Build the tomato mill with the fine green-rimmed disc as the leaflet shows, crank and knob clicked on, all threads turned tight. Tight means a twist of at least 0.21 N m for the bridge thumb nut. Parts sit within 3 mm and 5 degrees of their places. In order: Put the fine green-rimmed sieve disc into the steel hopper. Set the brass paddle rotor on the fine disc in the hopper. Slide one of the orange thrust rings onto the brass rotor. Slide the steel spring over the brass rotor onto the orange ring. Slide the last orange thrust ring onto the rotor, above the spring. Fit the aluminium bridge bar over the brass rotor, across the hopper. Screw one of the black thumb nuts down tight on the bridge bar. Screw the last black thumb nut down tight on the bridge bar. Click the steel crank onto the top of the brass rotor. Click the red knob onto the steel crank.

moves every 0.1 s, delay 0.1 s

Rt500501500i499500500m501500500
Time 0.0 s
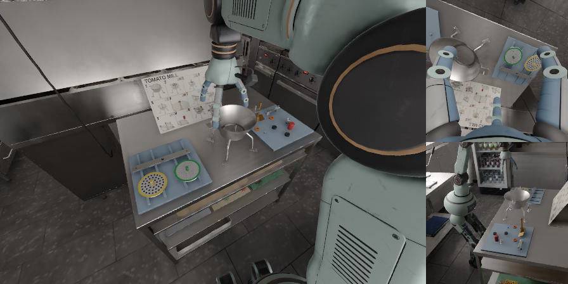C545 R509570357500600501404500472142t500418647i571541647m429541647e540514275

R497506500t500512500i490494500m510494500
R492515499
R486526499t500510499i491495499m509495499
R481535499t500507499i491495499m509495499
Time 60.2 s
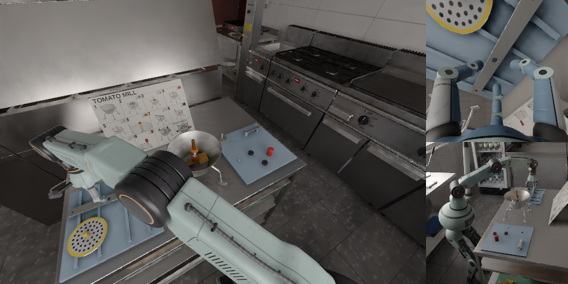C545 R400638324500600500458500591055t500464647i531518647m469518647e477564285

hold
R500508500
R500516500499500500500
R500521500
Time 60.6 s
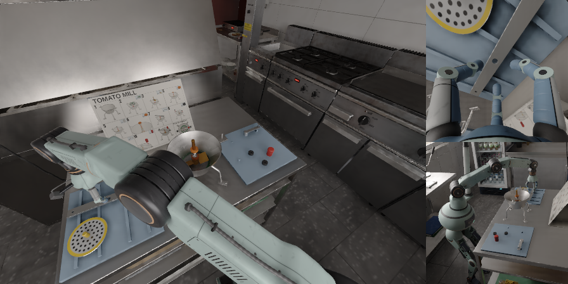C545 R400641324500600500458500591055t500464647i531518647m469518647e477565285

R500522500
R500518500
R500511500
R500506500
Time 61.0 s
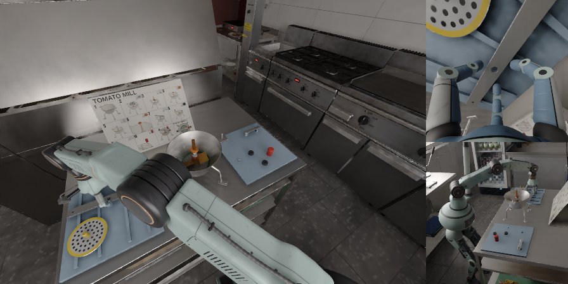C545 R400648324500600499458501591055t500464647i531518647m469518647e476567286

hold
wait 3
R500501499
hold
Ri502500501
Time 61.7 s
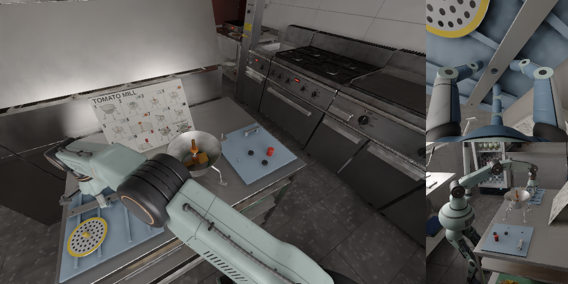C545 R400649324500600500458500591055t500464647i530518646m469518647e476567286

R499501500
hold
hold
Rt500506500i496497500m505497500
hold
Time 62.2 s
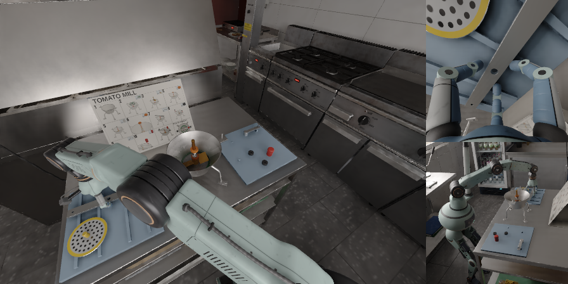C545 R400649324500600500458500591054t500464647i529517647m469518647e476567286

Rt500506500i496497500m505497500
Rt500506500i496497500m505497500
Rt500506500i496497500m505497500
Rt500500499i495497500m502498500
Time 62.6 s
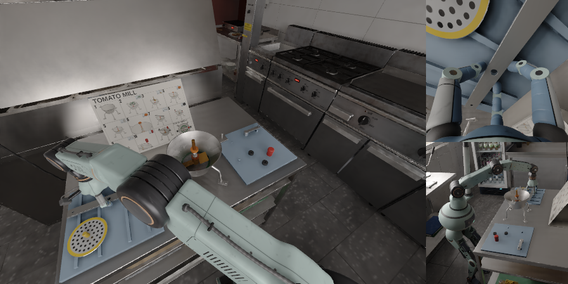C545 R400649324500600500458500591041t500471647i525515647m475515647e476568286

Rt500503499i498498499m502498499
Rt500507497i495496497m506496497
Rt500510497i494495496m508494496
Ri494495497
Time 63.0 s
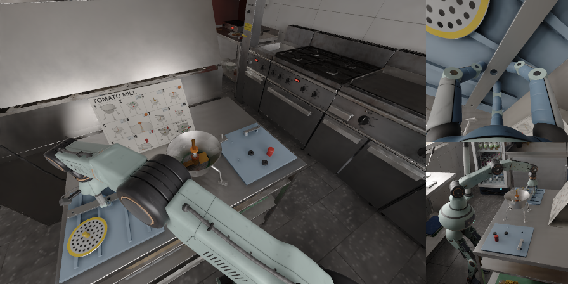C545 R400649324500600500458500591036t500472647i521514646m479514646e476568286

Ri496495498m504495498
hold
Ri497494499m503494499
hold
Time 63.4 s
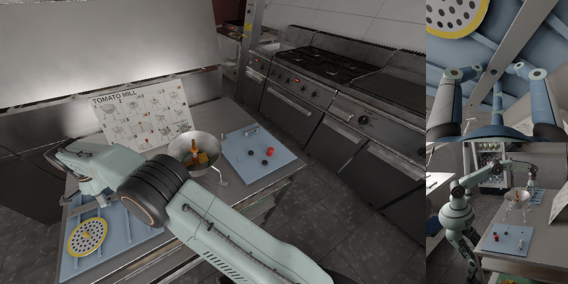C545 R400649324500600500458500591035t500472647i521514646m479514646e476568286

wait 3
R500499500
Ri498494498m502493498
hold
hold
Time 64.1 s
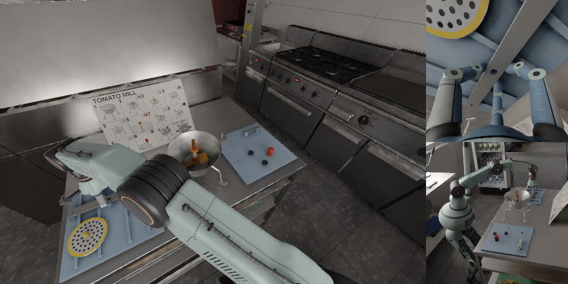C545 R400649324500600500458500591035t500472647i521513646m479513646e476568286

R501494500
R501487500i499493498m501494498
R500479500
R501471500
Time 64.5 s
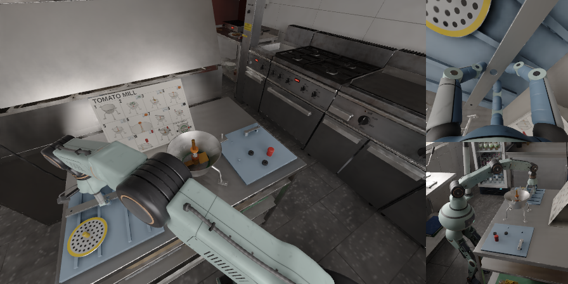C545 R400644324500600500458500591036t500471647i521513646m479513646e476566285

R503460501i495496498m506496498
R506451502
R510448503500499500500
R513450504
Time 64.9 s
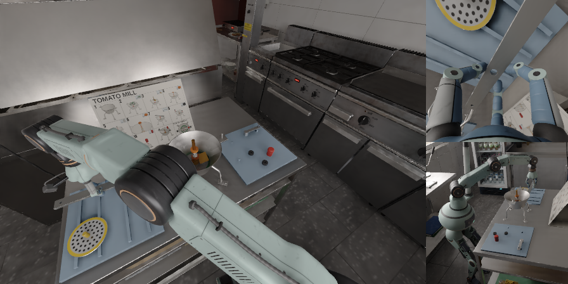C545 R403624324500600500458500591034t500472647i520513645m481514645e480558284

R519451507m502494498
R524453509
R529458510500499500500
R533462511
